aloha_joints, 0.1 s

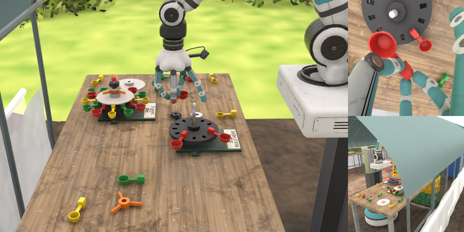R joints 6 13 122 0 44 -60, 489 -48 192, 0 0 -100, 59 81 0, 18, tips 0 -17 145, 89 -29 145, 10 14 145, -10 13 145, -100 -32 140. Torso joints 725. Base. Camera 491 1125 722, 0 -89 -46, -100 1 -1
[0.113, 0.235, 2.133, -0.001, 0.773, -1.050, 0.11, 0.000, -0.017, 0.145, 0.089, -0.029, 0.145, 0.010, 0.014, 0.145, -0.010, 0.013, 0.145, -0.100, -0.032, 0.140, 0.725, 0.000, 0.000, 0.000]

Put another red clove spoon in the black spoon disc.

[0.149, 0.237, 2.136, -0.002, 0.770, -1.443, 0.02, 0.000, -0.010, 0.142, 0.089, -0.029, 0.145, 0.007, 0.010, 0.143, -0.007, 0.009, 0.142, -0.100, -0.032, 0.140, 0.725, 0.000, 0.000, 0.000]
